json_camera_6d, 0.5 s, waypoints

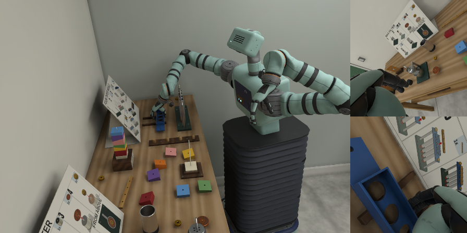R -92 2 1790, 23 70 68, -96 26 7, 44, tips 13 11 104, 20 68 105, 6 67 105. L 311 0 1054, 22 93 31, 80 -35 49, 81, tips 13 10 103, 18 -89 104, 3 -90 105. Base. Camera 1748, -9 -88 -47
{"right": {"position": [-0.092, 0.002, 1.790], "rotation": [0.127, 0.672, -0.730, -0.964, 0.256, 0.067], "gripper": 0.044, "thumb": [0.013, 0.011, 0.104], "index": [0.020, 0.068, 0.105], "middle": [0.006, 0.067, 0.105]}, "left": {"position": [0.311, 0.000, 1.054], "rotation": [-0.560, -0.140, 0.817, 0.799, -0.353, 0.487], "gripper": 0.081, "thumb": [0.013, 0.010, 0.103], "index": [0.018, -0.089, 0.104], "middle": [0.003, -0.090, 0.105]}, "base": [0.000, 0.000, 0.000]}

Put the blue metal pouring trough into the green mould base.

{"right": {"position": [-0.093, -0.015, 1.780], "rotation": [0.127, 0.672, -0.730, -0.964, 0.256, 0.067], "gripper": 0.028, "thumb": [0.015, 0.042, 0.096], "index": [0.019, 0.051, 0.102], "middle": [0.004, 0.050, 0.101]}, "left": {"position": [0.311, 0.000, 1.054], "rotation": [-0.559, -0.138, 0.817, 0.799, -0.352, 0.487], "gripper": 0.081, "thumb": [0.013, 0.010, 0.103], "index": [0.018, -0.089, 0.104], "middle": [0.003, -0.090, 0.105]}, "base": [0.000, 0.000, 0.000]}
